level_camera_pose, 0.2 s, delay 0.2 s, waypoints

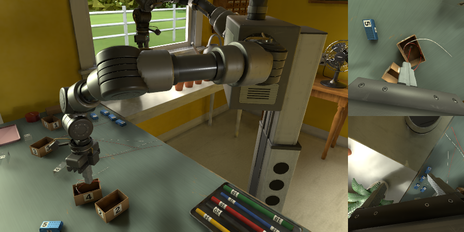R -161 313 1319, 0 100 0, -10 0 -100, 110. L -281 557 619, 0 100 0, 26 0 96, 0. Base. Camera 654, 0 46 89, 100 -1 0
R460578580500600500490500400110 L430639405500600500526500596000 B500500500

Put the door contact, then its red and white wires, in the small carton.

L426642405500600500595500532000
